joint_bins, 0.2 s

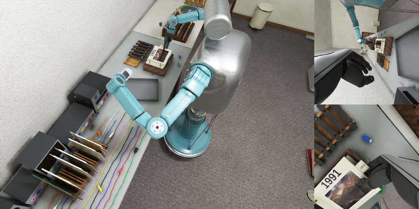R joints 69 63 -81 95 94 -68 112, 452 -274 105, -8 82 -57, 6 -57 -82, 5, tips 16 37 124, 25 58 126, 7 57 126. L joints 30 71 -13 108 123 -62 -99, 469 288 301, 61 -33 -72, 26 94 -21, 15, tips 15 -32 124, 23 -62 126, 6 -62 126. Torso joints 327. Base. Camera -7 870 1110, 21 -51 -83, -89 -46 5

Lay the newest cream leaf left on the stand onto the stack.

128 128 128 128 128 128 128 24 128 126 128 128 131 128 128 131 128 128 128 128 128 128 128 128 41 128 128 128 128 128 128 128 128 128 128 128 128 128
